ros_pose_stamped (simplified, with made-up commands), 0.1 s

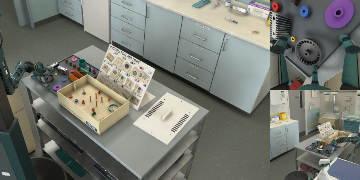R 471 -69 35, 31 -22 -92, -75 54 -38, 148, tips 0 -84 153, 72 42 153, -72 42 153. Base. Camera -1070 -787 1308, 76 4 -65, 9 -100 4
pose: {position: {x: 0.4707, y: -0.0694, z: 0.0345}, orientation: {x: -0.449, y: 0.872, z: -0.172, w: 0.089}}
gripper: {position: 0.1478}
thumb: {thumb_x: 0.0000, thumb_y: -0.0842, thumb_z: 0.1525}
index: {index_x: 0.0724, index_y: 0.0418, index_z: 0.1527}
middle: {middle_x: -0.0722, middle_y: 0.0417, middle_z: 0.1526}
base: {forward: 0.0000, left: 0.0000, turn_left: 0.000}

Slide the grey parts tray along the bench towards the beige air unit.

pose: {position: {x: 0.4363, y: -0.0454, z: 0.0324}, orientation: {x: -0.449, y: 0.873, z: -0.169, w: 0.088}}
thumb: {thumb_x: 0.0000, thumb_y: -0.0841, thumb_z: 0.1526}
index: {index_x: 0.0752, index_y: 0.0427, index_z: 0.1517}
middle: {middle_x: -0.0752, middle_y: 0.0437, middle_z: 0.1515}
